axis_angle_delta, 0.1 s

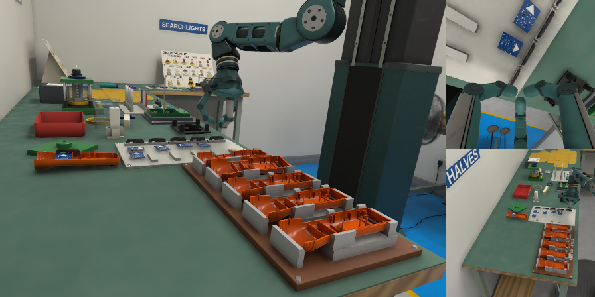R 240 -190 46, 8 -18 -98, 7 -98 18, 13, tips 0 -15 137, 13 7 136, -13 7 137. Base. Camera 537 634 225, -35 -90 -27, -94 34 8

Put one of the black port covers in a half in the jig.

position: 0.1 0.1 -0.6; rotation: 0.85 0.52 -0.01 1.2; gripper: 1.3; thumb: 0.0 0.0 0.0; index: 0.0 0.0 0.0; middle: 0.0 0.0 0.0
